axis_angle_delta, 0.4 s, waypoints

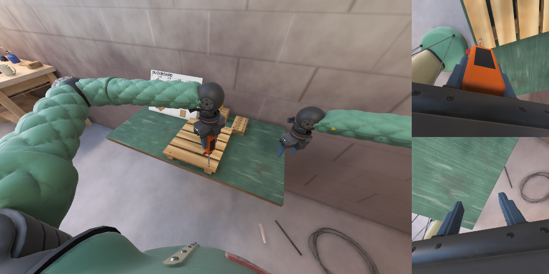R 604 -286 127, 0 0 -100, 39 -92 0, 61. L 516 69 227, 0 -1 -100, 74 -68 1, 42. Base. Head 11 45. Camera 142 13 648, 69 13 -72, 18 -98 0

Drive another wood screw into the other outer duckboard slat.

right position: 0.0 0.0 0.0
left position: -0.1 0.0 -0.6; gripper: 3.2
base: 0.0 0.0 0.0
head: -0.1 0.0
